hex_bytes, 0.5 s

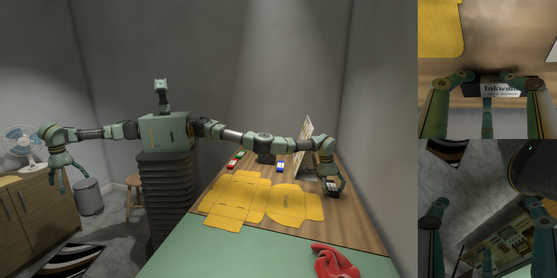R -679 393 797, 0 100 0, 99 0 -11, 142, tips 0 -82 147, 71 41 147, -71 41 147. L 553 542 837, 17 98 -7, -12 9 99, 53, tips 0 34 147, 30 -17 147, -30 -18 148. Base. Camera 561, -2 28 96, 100 7 0

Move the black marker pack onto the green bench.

800800800800800800000800800800800800800800800800800800800800800800D1780078E7D679083E7CE87684E7BF800800800
